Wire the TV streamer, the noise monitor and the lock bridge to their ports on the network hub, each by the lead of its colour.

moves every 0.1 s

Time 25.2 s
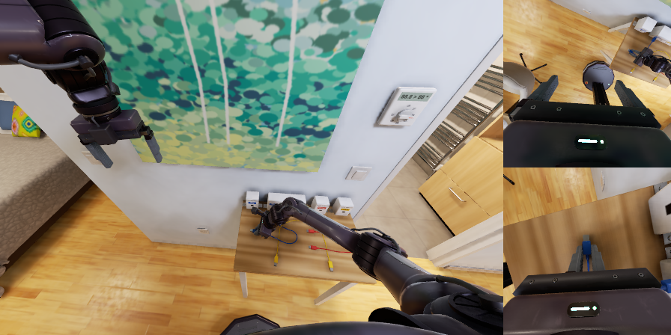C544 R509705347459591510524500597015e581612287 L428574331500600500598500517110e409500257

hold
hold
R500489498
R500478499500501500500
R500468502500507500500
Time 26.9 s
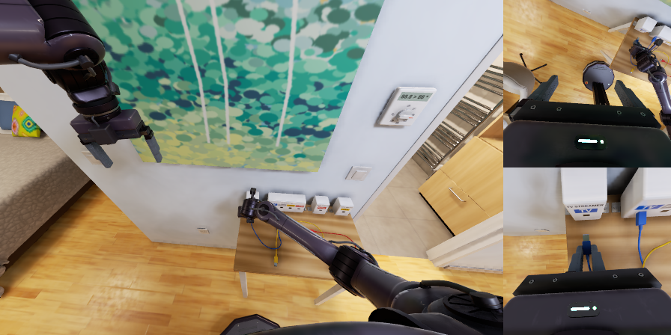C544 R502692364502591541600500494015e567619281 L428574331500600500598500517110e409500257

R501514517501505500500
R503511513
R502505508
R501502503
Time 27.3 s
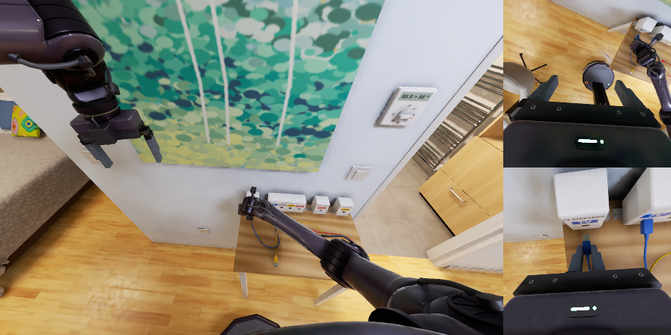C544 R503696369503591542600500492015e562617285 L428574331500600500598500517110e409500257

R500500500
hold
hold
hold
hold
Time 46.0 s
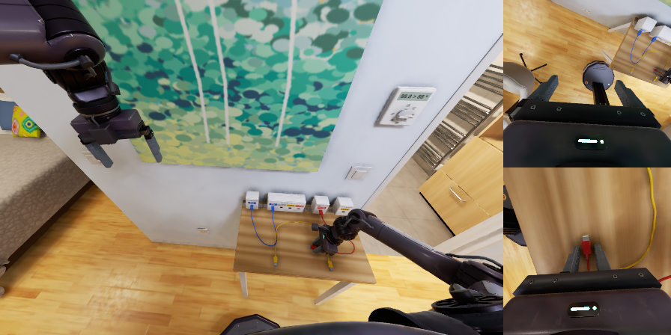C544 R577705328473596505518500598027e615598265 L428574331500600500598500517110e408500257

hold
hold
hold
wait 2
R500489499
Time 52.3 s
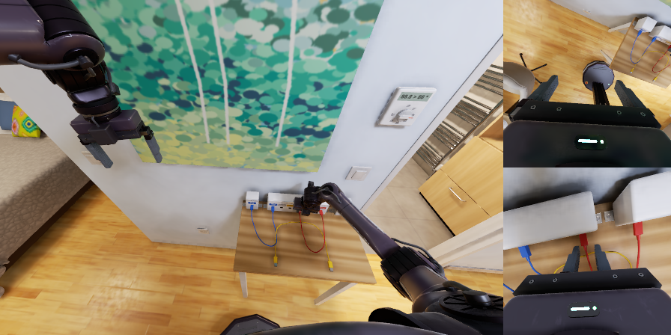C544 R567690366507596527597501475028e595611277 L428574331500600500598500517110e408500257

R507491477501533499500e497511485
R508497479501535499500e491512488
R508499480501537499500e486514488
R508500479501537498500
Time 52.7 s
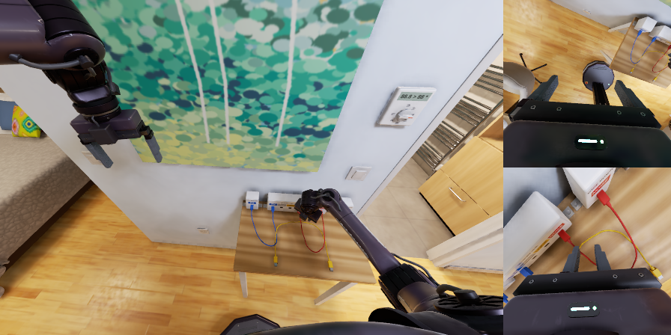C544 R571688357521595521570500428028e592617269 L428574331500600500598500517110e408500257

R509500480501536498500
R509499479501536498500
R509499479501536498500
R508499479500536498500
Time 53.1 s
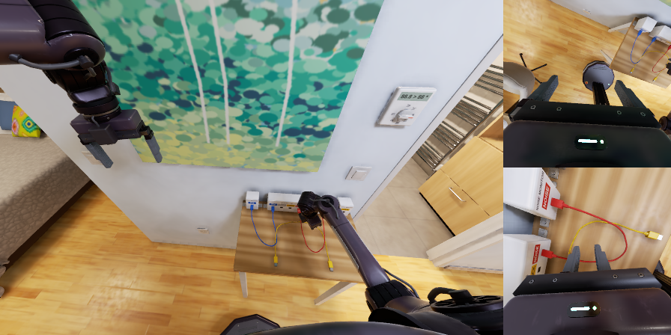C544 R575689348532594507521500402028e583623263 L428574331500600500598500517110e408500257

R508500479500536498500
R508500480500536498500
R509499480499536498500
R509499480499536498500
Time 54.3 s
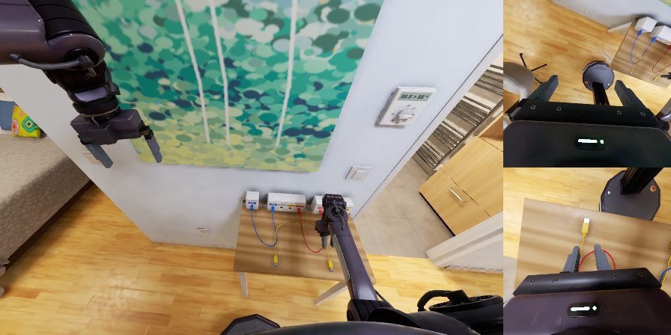C544 R587690322505591459401499487028e571628256 L428574331500600500598500517110e408500257

R508510479499521500500
R507512482499511500500
R505510487
R503506492
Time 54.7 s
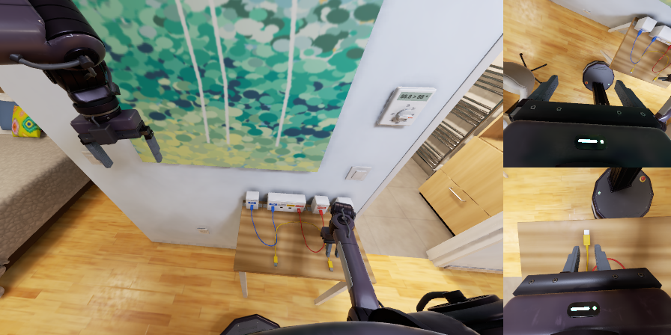C544 R589694315498590457400499503028e569629252 L428574331500600500598500517110e408500257

R502503496
hold
hold
hold
R499506495501502500500
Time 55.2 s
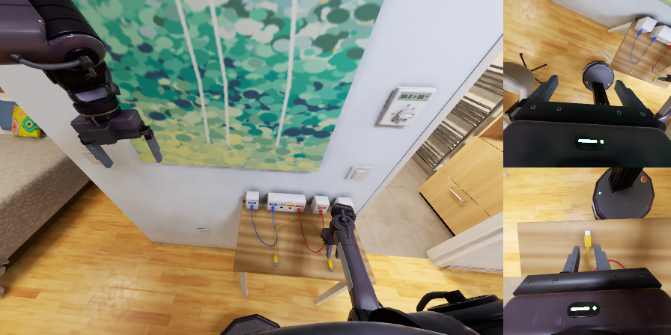C544 R590695315498590457400499502028e569629251 L428574331500600500598500517110e408500257

R498513491501504499500
R498517490500503499500
R499518493500502500500
R500515496
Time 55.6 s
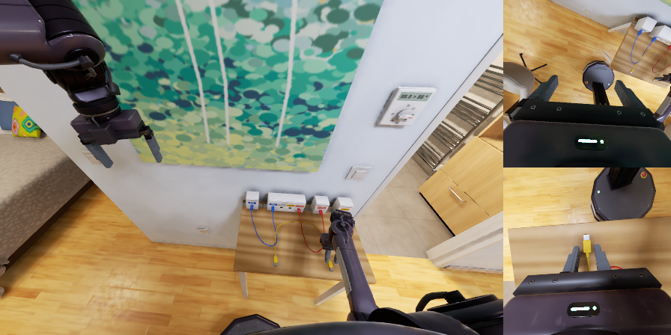C544 R589702312497591458400500507028e568629250 L428574331500600500598500517110e409500257

R500510498
R500505499
hold
hold
R499499499500500500472
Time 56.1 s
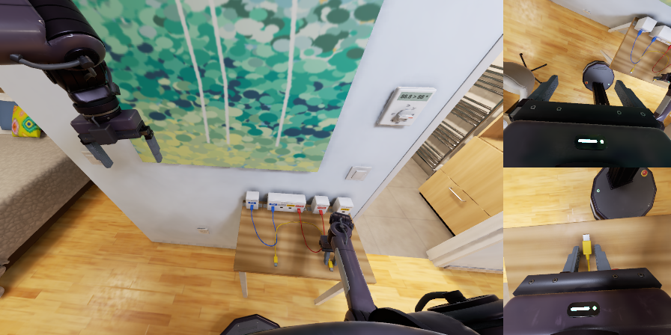C544 R589705311497591458400500507028e567629251 L428574331500600500598500517110e409500257

hold
hold
hold
hold
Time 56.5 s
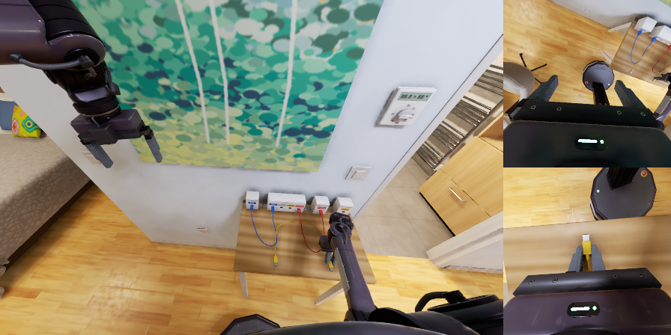C544 R589705311497591458400500507015e567629251 L428574331500600500598500517110e408500257

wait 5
R501500500
hold
hold
hold
R500490499
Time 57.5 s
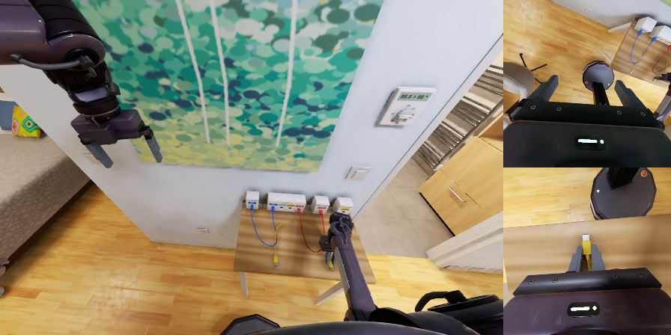C544 R589705312497591458400500507015e567629252 L428574331500600500598500517110e409500258

R501479499501499499500
R503468501500493500500
R505462504499486500500
R508472509500476500500
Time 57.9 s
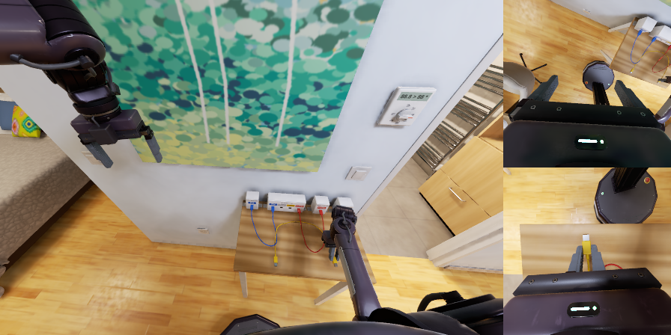C544 R591692313502591458400500496015e571629248 L428574331500600500598500517110e409500257

R512487513500468500500
R514496515499464500500
R514498516500464500500
R513499515501464500500
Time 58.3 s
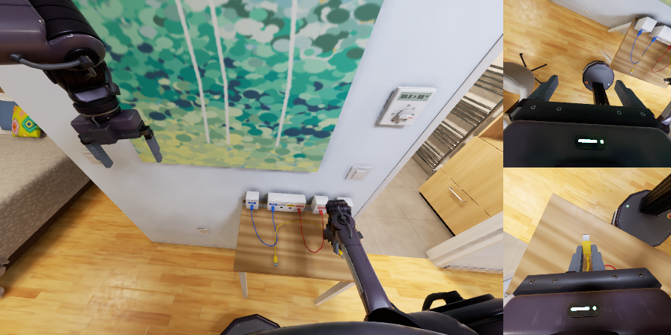C544 R596689319523590464415500447015e578627249 L428574331500600500598500517110e408500257

R513499514501464500500
R513499514500464500500
R513499514500464500500
R513499515501464500500
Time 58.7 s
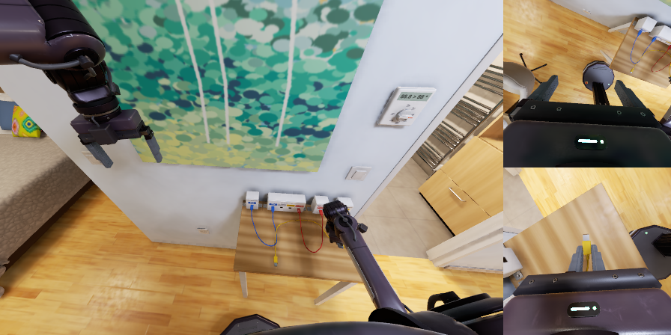C544 R602689326539590482457500410015e585625247 L428574331500600500598500517110e408500257

R513500515500464500500
R514499515500464500500
R514499515501464500500
R513499515501464500500
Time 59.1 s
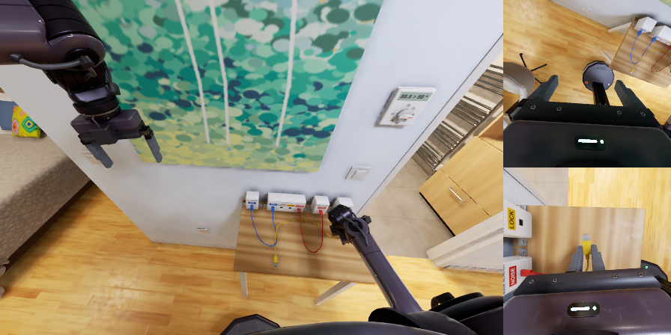C544 R608689333543590505511500401015e593621242 L428574331500600500598500517110e408500257

R513499515500464500500e523486497
R513498515500464500500
R513499515500464500500
R513499515500464500500
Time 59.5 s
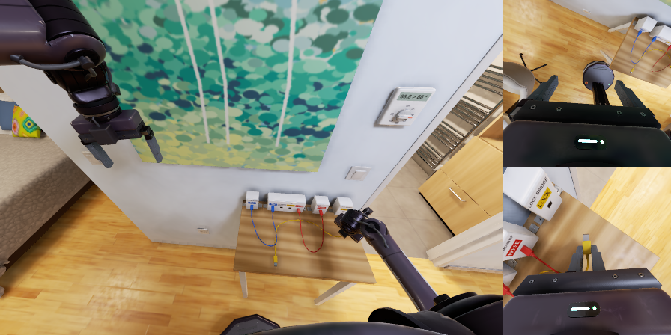C544 R614689341534590527563500422015e603615241 L428574331500600500598500517110e408500258

R513499514500464500500
R513498515501464500500e524478511
R513499516501465500500e521479516
R511504518500468500500
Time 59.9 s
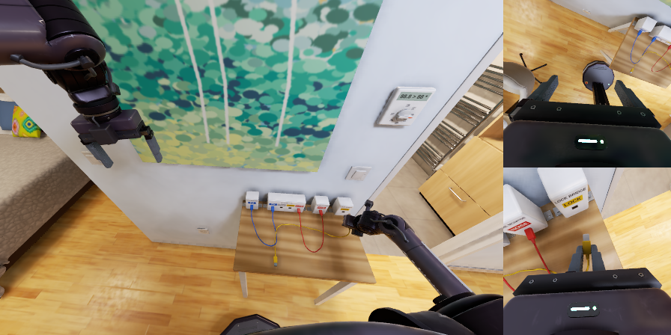C544 R620689348515590541594499466015e614605245 L428574331500600500598500517110e408500258

R509508521500473500500
R506511521500484500500
R502512519
R499510513
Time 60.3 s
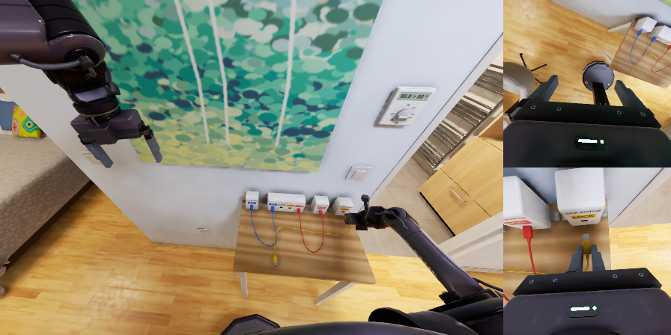C544 R623695357504590542600500492015e612604256 L427574331500600500598500517110e408500257

R499504508
R499501503
R500500500
hold
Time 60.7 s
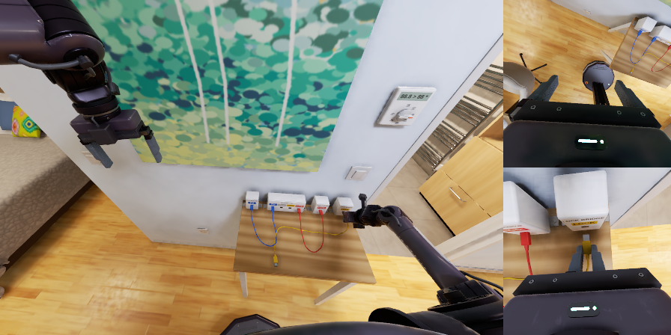C544 R623696360504590543600499492015e611605259 L428574331500600500598500517110e408500257

hold
hold
hold
hold
hold
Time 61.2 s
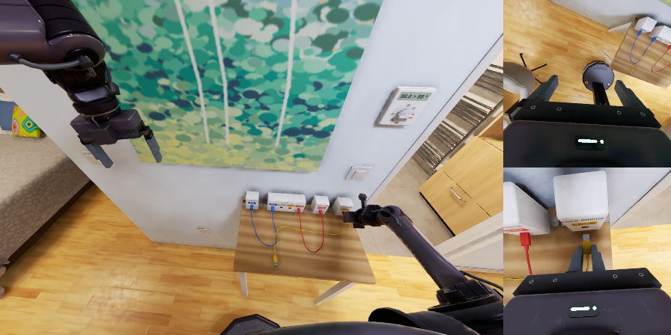C544 R623696360504590543600499492015e611605259 L428574331500600500598500517110e408500257

R499498498
hold
hold
R499498499
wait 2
R500499502
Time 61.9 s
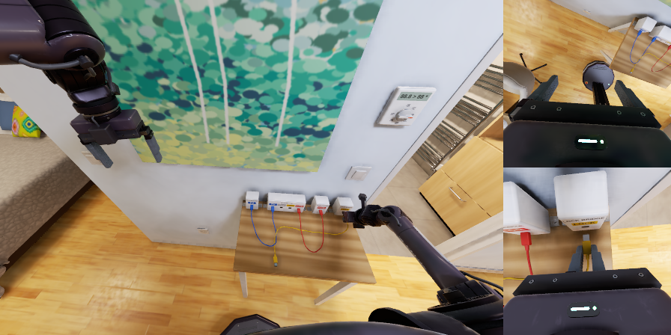C544 R623696360504590543600499492015e611605259 L428574331500600500598500517110e408500257

R500500505500499501500
R499500506
R500499505
R500498504
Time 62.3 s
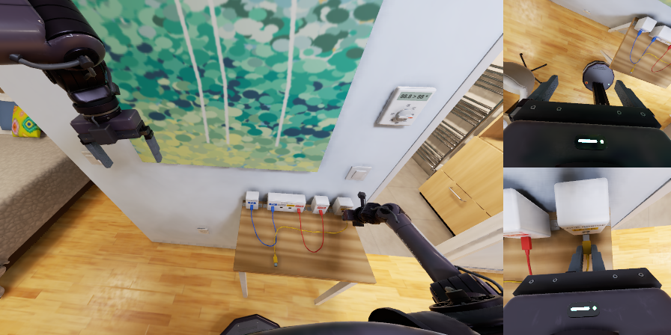C544 R623697362503590543600500493015e610606262 L428574331500600500598500517110e408500257

R499498505
R500499505
R500498507
R500498508
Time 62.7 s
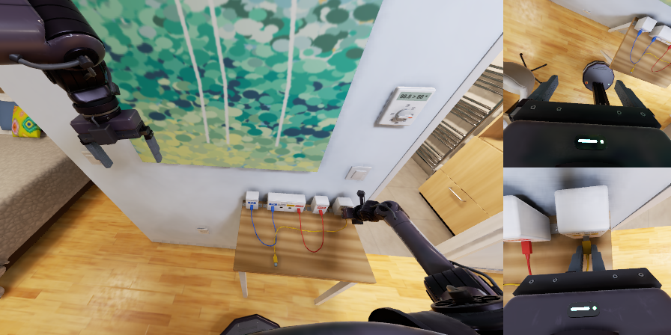C544 R624697365503591542600500493015e608606266 L428574331500600500598500517110e408500258

R500498510
R500498511
R500498513
R501498513
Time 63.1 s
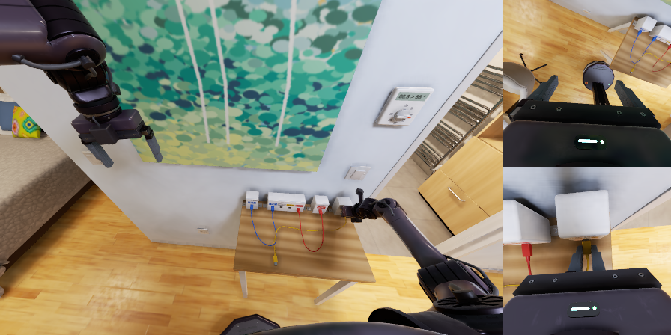C544 R624697367503591541600500493015e607606271 L428574332500600500598500517110e409500259

hold
hold
hold
R500498505
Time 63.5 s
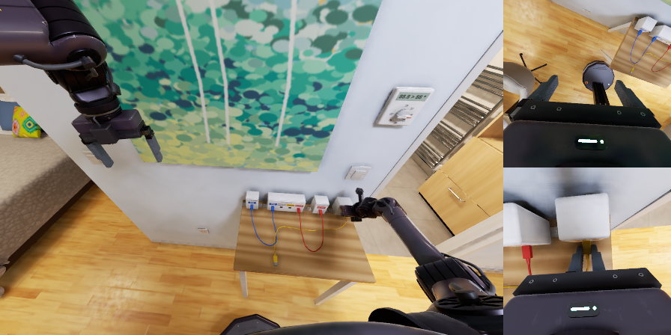C544 R624697368503591541600500493015e607606271 L428574332500600500598500517110e409500259

R499498502
R499498500
R499498498
R498498498
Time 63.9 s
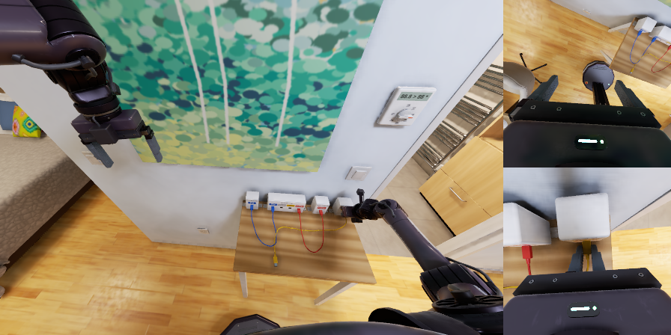C544 R624697366503591542600500492015e608606267 L428574331500600500598500517110e408500257

R498498498
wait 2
R498498499
R499498499500500500513
R499498499
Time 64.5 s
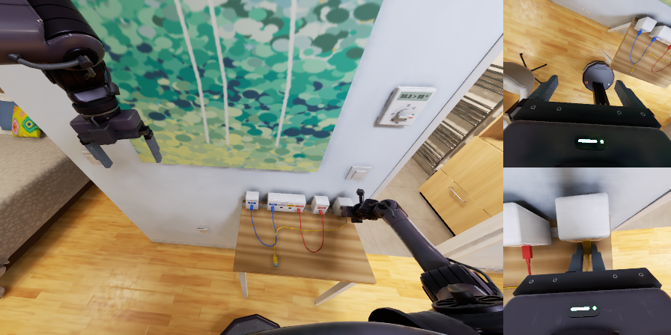C544 R624697366503591542600500492015e608606267 L427574331500600500598500517110e408500257

hold
hold
hold
hold
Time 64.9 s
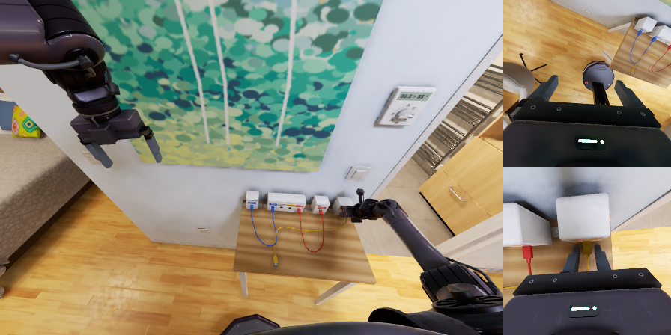C544 R624696366503591542600500492028e608606267 L428574331500600500598500517110e408500257

R499497498
R498490495500499500500
R495482491500496500500
R485481485500486500500
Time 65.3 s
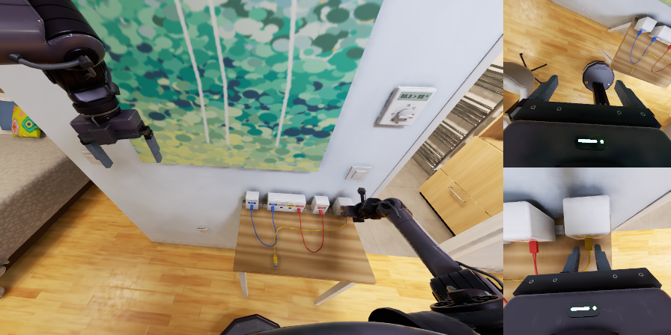C544 R622692364501591542600500498028e610604264 L428574331500600500598500517110e408500257

R475483481501475500500
R469490481500468500500
R466496482500465500500
R465499484500465500500
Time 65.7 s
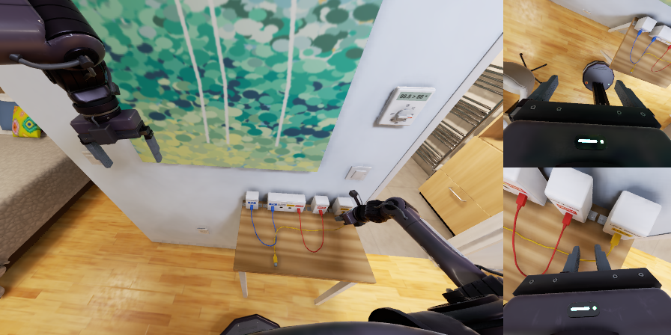C544 R608688356481591538589500545028e616600260 L427574331500600500598500517110e408500258

R465499483500465500500
R466499483500465500500
R466499483500465500500
R466498483500465500500
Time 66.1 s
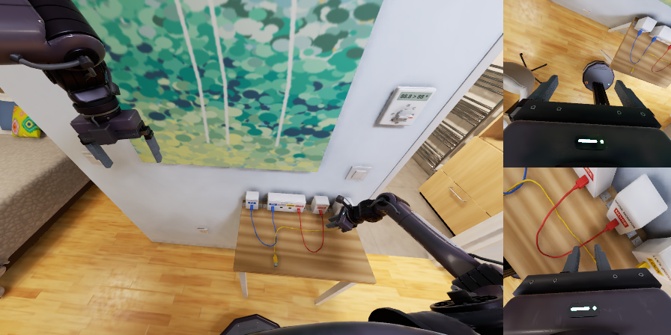C544 R593689349464591523553500585028e616597264 L428574331500600500598500517110e408500257

R466498483500465500500
R466499483500465500500
R465499483500465500500
R465498483500466500500
